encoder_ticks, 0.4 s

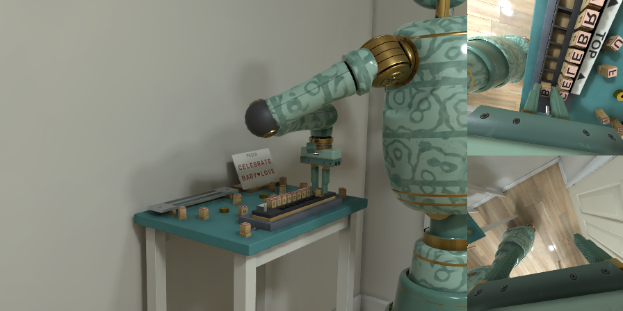R joints 41 88 -10 115 161 -150 89, 339 -458 342, 0 0 -100, 0 -100 0, 110. L joints 59 47 -84 129 92 -108 37, 315 168 60, -1 0 -100, 98 20 -1, 21. Torso joints 348. Base. Camera -804 1380 438, 77 -61 -17, -62 -78 1
2517,3048,1940,3355,3884,340,3064,110,2720,2581,1092,3519,3092,819,2471,21,348,0,0,2048

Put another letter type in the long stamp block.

2522,3046,1936,3354,3888,333,3070,110,2800,2537,1127,3473,3214,764,2493,30,348,0,0,2048
